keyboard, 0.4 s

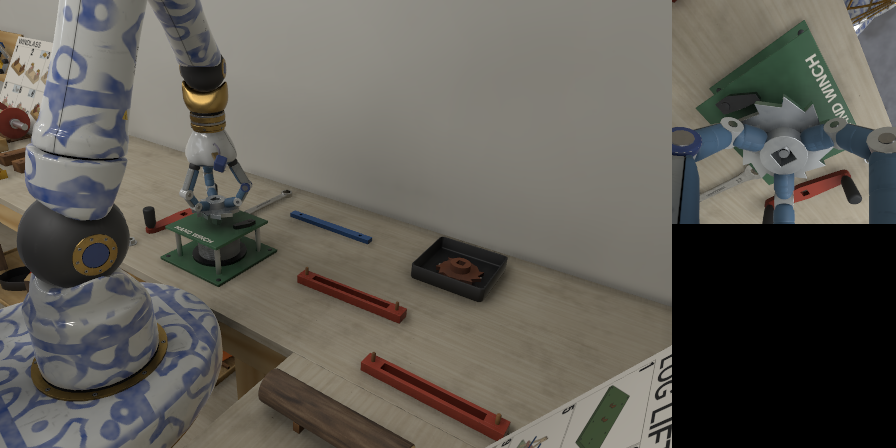R -213 408 858, 1 100 0, -99 1 13, 32, tips 0 -24 132, 21 12 132, -21 12 131. Base. Camera 517, 1 46 89, 100 -3 0

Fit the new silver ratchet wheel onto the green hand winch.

> f10 x15 middle -1 -1 1
